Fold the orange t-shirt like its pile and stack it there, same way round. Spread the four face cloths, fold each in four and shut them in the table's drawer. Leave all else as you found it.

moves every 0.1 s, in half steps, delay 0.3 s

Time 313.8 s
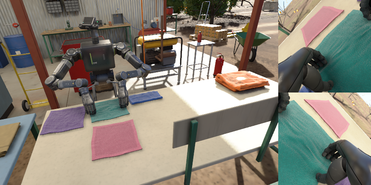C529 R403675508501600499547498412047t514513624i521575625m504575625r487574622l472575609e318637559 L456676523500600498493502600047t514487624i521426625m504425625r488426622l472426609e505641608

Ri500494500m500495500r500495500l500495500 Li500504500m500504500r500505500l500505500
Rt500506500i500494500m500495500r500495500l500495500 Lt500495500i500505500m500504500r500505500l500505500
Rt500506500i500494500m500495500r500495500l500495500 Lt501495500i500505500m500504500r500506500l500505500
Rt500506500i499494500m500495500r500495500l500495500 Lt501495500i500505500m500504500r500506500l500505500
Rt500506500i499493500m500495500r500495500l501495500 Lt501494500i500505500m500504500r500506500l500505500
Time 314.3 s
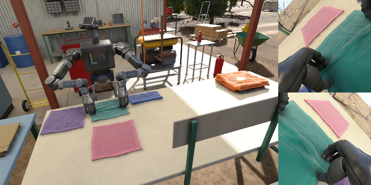C529 R403675508501600499547498412036t515517624i521569626m504568625r487566622l472567609e318637559 L456676523500600498493502600037t514482624i521430625m504430625r488434622l472434609e505641608

Rt500506500i499493499m500495500r500495500l501495500 Lt500494500i500505500m500504500r500506500l500505500
Rt501506500i500492499m500495500r500495500l500495500 Lt500494500i500506500m500504500r500506500l500505500
Rt501507500i500492499m500495500r500495500l500495500 Lt500494500i500506499m500504500r500506500l500505500
Rt501507500m500495500r500495500l500495500 Lt500494500i499507499m500504500r500506500l500505500
Rt500508500i500494500m500495500r500494500l500495500 Lt500494500i499506500m500504501r500506500l501505500
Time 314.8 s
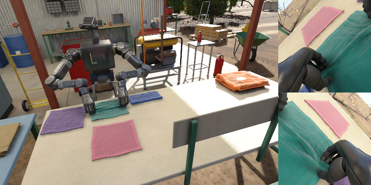C529 R404675508501600499547498412022t514523625i521560626m504560625r487558622l473559609e318637560 L456675523500600498493502600024t515476624i522436626m504436625r488443622l472442609e505641608

Rt500503500i500494500m499494500r500494500l500495500 Lt500494500m500504500r500505499l501505500
Rt500503499i500493498m499494499r500495500l500496500 Lt501494500i500506500m500505500
Ri500493498m500493499 Lt501493500i500508499m500505500
Rm500493499 Lt500493500i500508499m500505500r500501500
Rt502522494i499491496m501496497 Lt500492499i500508498m500505500
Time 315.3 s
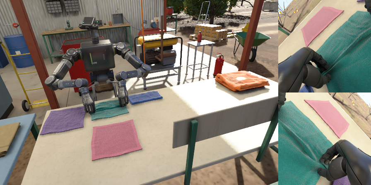C529 R404675508501600499547498412012t515527625i522553627m504554626r487549622l472551609e318637559 L456675523500600498493502600011t514469625i521443626m504442625r487452622l473450609e505641608

Rt504538486i497482492m501493495 Lt500496499i500503499m500506499
Rt507549476i496476487m501490493 Lm500507499
Lt501486496i499508497m500504498
Rm500488494 Lt503469488i498517493m500507495
Rt507545476 Lt506455478i497525489m501511493
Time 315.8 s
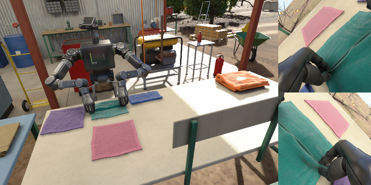C529 R404675508501600499547498412004t514530624i522547624m504549625r487547622l472549609e318637559 L456675523500600498493502600006t515468626i522447626m504446626r487453621l473451609e505641608

Rm499487494 Lt507453473i495526486m501513492
Rt507545476m499486493 Lt506453473i493525487
R497506499 Li495527486
Rt508546475 Lm497513493
hold
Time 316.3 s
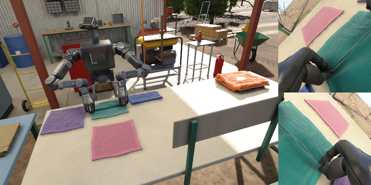C529 R404675508501600498547498412002t514532624i521548625m504550625r487547622l472549609e318637560 L456675523500600498493502600002t515464625i522448626m507447625r487453621l473451609e505641608

Ri496475486 Lm499514493
hold
Lm503512494
hold
hold
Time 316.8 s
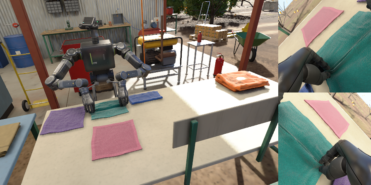C529 R404675508501600498547498412002t514532624i521548625m504550625r487547622l472549609e318637559 L456675523500600498493502600001t515464625i523447626m504448625r487453621l473451609e505641608

hold
Li495528486
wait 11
R497496499 L504498502500500500500
R497488499502500499500 L504488502501500502500
R497478499i496475486m501486492 L503480501
R497472502501500497500m501485492 L501472502
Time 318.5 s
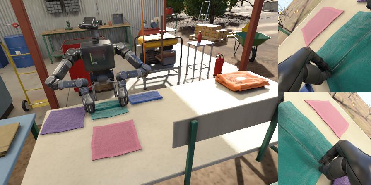C529 R404675508501600498547498412002t514532624i522548625m504550626r487547622l472549609e318637559 L456675523500600498493502600001t516464625i522448626m506448625r487453621l473451609e505641608

R498470504 L500470504499500503500
R498472504501500497500 L500472504
R498474501 L501474502499500503500
R498472501501500497500 L501472502
R498460504 L499460503501500502500
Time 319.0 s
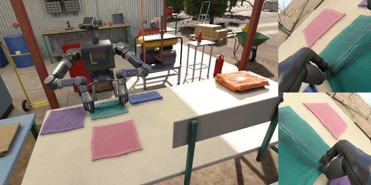C529 R403670508503600499547498412002t514533624i522549625m505550626r487547622l472549609e318635559 L456670523498600498493502600001t516464625i522447626m506448625r487453621l473451609e507639608

R498446508502502499500 L500446504502502503500
R497440511503502498500e499470487 L499438505
R499438510503502498500 L501438506501502502500
R496440509503502498500 L500440507501502502500e506470487
R498438508502502499500 L499438505502502503500
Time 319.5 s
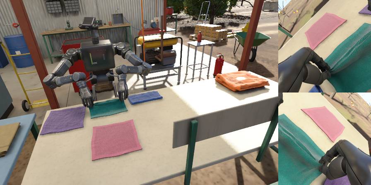C529 R403661509504600500546498411001t514533624i522549625m505550626r487547622l472549609e317632558 L456661523496600498494501600001t516464625i522447626m506448625r487453621l473451609e507637606

R496438509502502499500 L499438505502502503500
R499442510502502499500 L499442505
R498460508 L500460504501502502500
hold
hold
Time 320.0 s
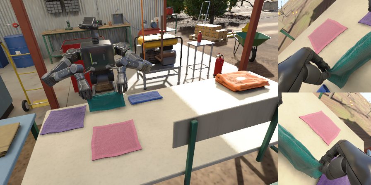C529 R403645511506600502545499411001t514533624i522549625m505550626r487547622l472549609e318624554 L456645524493600499495500600001t516464625i522447626m506448625r487453621l473451609e508628602

hold
R493498527502500499500 L494498529
R486496556503500501500 L486496556
R483494574503500501500 L483494574
R481494575 L483494574503500501500
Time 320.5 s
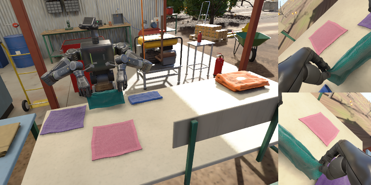C529 R403643511506600503544500410001t514533624i522549625m505550626r487547622l472549609e318623554 L456643525493600500496500600001t516464625i522447626m506448625r487453621l473451609e508628602

R481496571503500501500 L484496572
R481498571504500500500 L483498570504500502500
R483496570e478496510 L484496572e515500519
R483496570503500501500 L484496572503500501500e514498517
R482494573503500501500 L483496574503500501500
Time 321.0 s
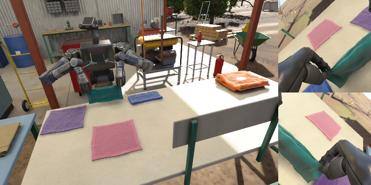C529 R398642530506600505544501410001t514533624i522549625m505550626r487547622l472549609e311625557 L451642543492600501496499600001t516464625i522447626m506448625r487453621l473451609e512630608

R483496570 L483498570505502501500
R487504554505500501500 L487502554
R491510537 L491508537504500500500
R494514526506500503500 L494514526506500499500e505498504
R495514519 L495514519507500500500e507492505
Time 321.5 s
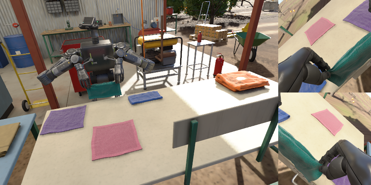C529 R394642545507600506544502410001t514533624i522549625m505550626r487547622l472549609e307624559 L447642559491600503496497600001t516464625i522447626m506448625r487453621l473451609e515630611

R499516503504498502500 L500516500505500501500e510486506
R504520479504500502500 L505520481504500500500e507492505
R508524465504500502500 L509524467504500500500e501500502
R509524463504500502500 L510524464
R510524464 L510524464503500501500
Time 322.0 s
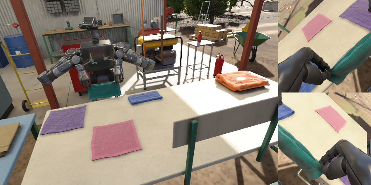C529 R393646549505599510544507411001t514533624i522548625m505550626r487547622l472549609e306626560 L446646563491599507496493600001t516464625i522448626m506448625r487453621l473451609e516629612

R510522464503500501500 L511524463503500501500
R509528460504500502500 L511528459504500500500
R508532458505500501500 L510532457504500500500
R509536456505500501500 L511536455506500499500
R511536455505500501500 L512536456507500500500
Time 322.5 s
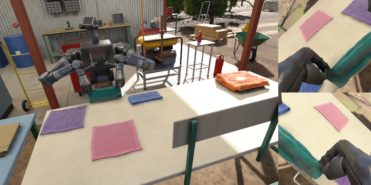C529 R395652540503599513544510411001t514533624i522548625m505550626r487547622l472549609e308628560 L449652554491599510496490599001t516464625i522448626m506448625r487453621l473451609e515630612

R511536455505500504500 L512536454505500501500
R511536455505500504500 L513536455504500500500t506453473m499513494e481520488
R511536455504500502500 L511536455504500500500i495528485e478518485
R511534455504500502500 L510534457506500499500
R508526461504500502500 L510528462507500500500
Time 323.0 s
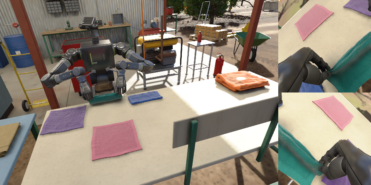C529 R398661529500598518544516412001t514533624i522548625m505549626r487547622l472549609e312631560 L452661542490598516496484599001t516464625i522448626m506448625r487453621l473451609e512633610

R508522470505500501500 L508522470
R507516475505500501500 L507518473504500500500
R507516475506500503500 L507516475506500499500
R506516474505500504500 L507516475507500500500
R505516476505500504500 L507516475505500501500
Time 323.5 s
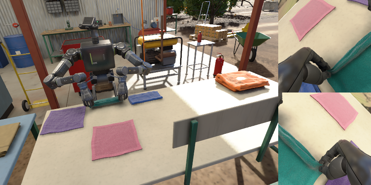C529 R401670519498597524544522413001t514533624i521548625m505549626r487547622l472549609e319633558 L454670532491597521496478598001t516464625i523448626m507449625r487453621l473451609e507636605

R503510485
L501502495
hold
hold
hold
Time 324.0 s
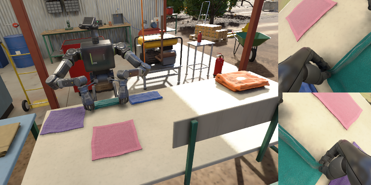C529 R402673514496596527543526414001t514533624i521548625m505549626r487547622l472549609e323633556 L455673527490596525497474597001t516464625i523448626m507449625r487453621l473451609e504636603

R499498498499500498500t506541480i497480490m500490494r500503500l499503501 L502498499t504458478i496523489m498510495r499496501l498497501
R500496496496500498500t503518493i499503499m499509499r499516502l497515503 L502496496497500499500t501483493i498499499m498493500r499484503l496487503
R500496496495500499500t501487500i500528501m499530500r499532501l498532502 L502494496495500499500t499516500i500476501m498474501r499466502l498470502
R500494496495500499500t501473500i500536500m499534500r500531500l500530500 L502494496493500500500t499530500i499468499m499469501r500469500l501467499
R502496496495500496500t501466501i499532498m500527499r501520499l503523497 L502496496493500500500t499536499i498470497m499473499r501481498l502477498
R502496496495500496500t500480500i499517498m500513499r501511498 L500496496493500500500t500521499i499484498m500485499r501490498l501487497
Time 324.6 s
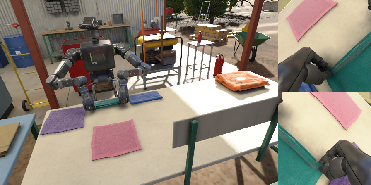C529 R402673513497597526543525413002t514534624i521550626m505552626r487552622l471554611e322633556 L455673527490596524496475597002t516464625i522446627m505448625r487448623l471447611e504636603

R502496496494500497500t500494499i500504499r501507499l502508498 L500496496t500506499i500495499m500494499r501493499l501494499
R501494495t500501500m500501500l500506498 L500496496496500500500t500499500
R501496495494500497500l500504499 L501496495494500501500i500501500
R501496495494500497500l499503499 L501496495493500500500l501500500
R501496497494500497500 L502496496493500500500
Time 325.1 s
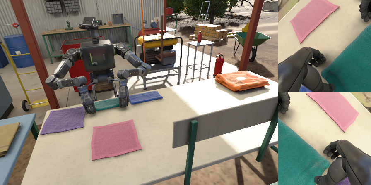C529 R402672512499598521544520412067t515506624i521588625m504587625r487585622l473584611e321634557 L456672525491598519496480598067t515495624i521412625m504413625r487415622l471412609e505636603

R501494495494500497500l500502499 L501496495493500500500
R504490486493500495500l500503499 L504490486491500501500
R506482478490500494500e500490496 L504482479487500501500
R506478474487500494500 L507476475486500499500
R505472476485500495500l499502499 L506474478486500499500
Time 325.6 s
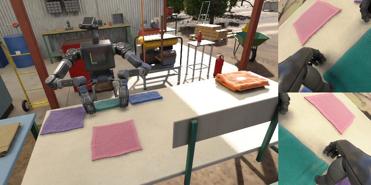C529 R403672509502599516544513411065t515507624i521587625m504587625r488587622l473586610e321634557 L457672523491599513496486599065t515493624i521413625m504413625r488413622l472411609e505637604

R501452495489500497500 L503452494487500498500
R497428515493500500500 L497430515492500498500
R495414528496502500500l499504499 L495414528
R496412530496500500500 L495412531496500498500e514462492
R496414530496500500500l499503499 L495412528496500498500e513460490
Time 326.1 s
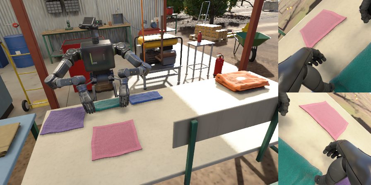C529 R404664505506600507545503411065t515507624i521587625m504587625r488587622l473587610e319630556 L458664518492600502496497600065t515493624i521413625m504413625r488413622l472411609e507634604

R495412528496500500500l501500500 L494412526496500498500e509460488
R495412528496500500500l501499500 L495412528498500497500
R494418526497500502500 L495418528498500497500
R497446518 L497446518
R499476510l499503499 L498476508
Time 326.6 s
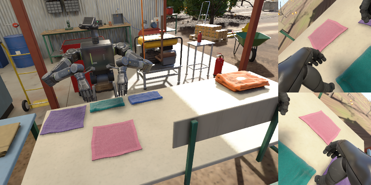C529 R403643511506600502544499410065t515507624i521587625m504587625r488587622l472590609e318622554 L457643525494600499496501600065t515493624i521413625m504413625r488413622l473411609e510625602

L499496503500500500500
L500498500
hold
hold
hold
